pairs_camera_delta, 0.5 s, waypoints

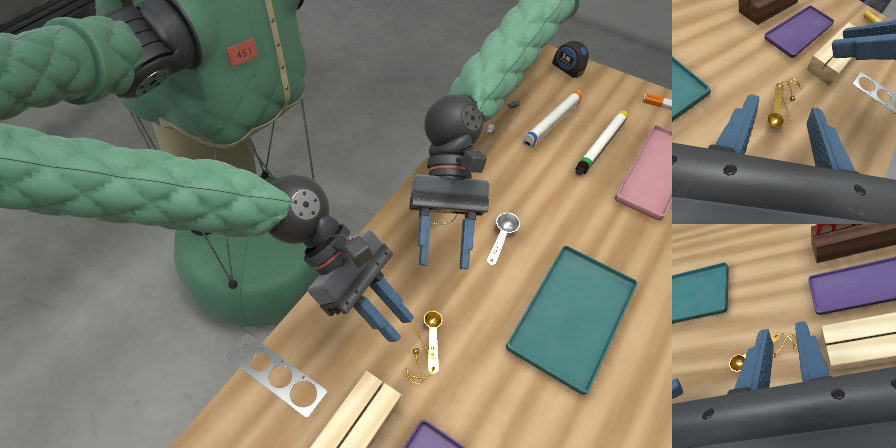R 82 134 731, 65 74 20, -57 64 -51, 24. L 161 53 807, -9 99 -11, -99 -9 5, 49. Camera 782, 1 -62 -79

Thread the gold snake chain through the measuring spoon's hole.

R: position x=-3 y=-5 z=-4 rotation rx=+0.1 ry=-0.1 rz=+0.2 | L: position x=+0 y=-6 z=-3 rotation rx=+0.1 ry=+0.0 rz=+0.1
